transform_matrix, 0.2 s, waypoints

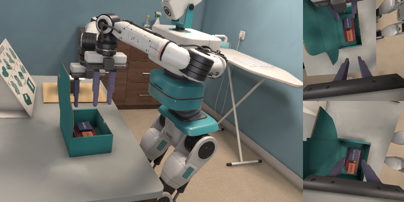R 486 21 143, 1 0 -100, -100 7 -1, 65. L 490 223 241, 0 0 -100, -100 7 0, 36. Base. Camera 816 1096 625, -48 -80 -37, -88 46 14
right matrix: -0.065 -0.998 0.005 0.486 -0.998 0.065 -0.003 0.021 0.003 -0.005 -1.000 0.143; gripper: 0.065
left matrix: -0.069 -0.998 -0.001 0.490 -0.998 0.069 -0.004 0.223 0.004 0.001 -1.000 0.241; gripper: 0.036
base: 0.000 0.000 0.000

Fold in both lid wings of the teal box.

right matrix: -0.065 -0.998 0.005 0.486 -0.998 0.065 -0.003 0.021 0.003 -0.006 -1.000 0.164
left matrix: -0.069 -0.998 -0.001 0.490 -0.998 0.069 -0.004 0.223 0.004 0.001 -1.000 0.261
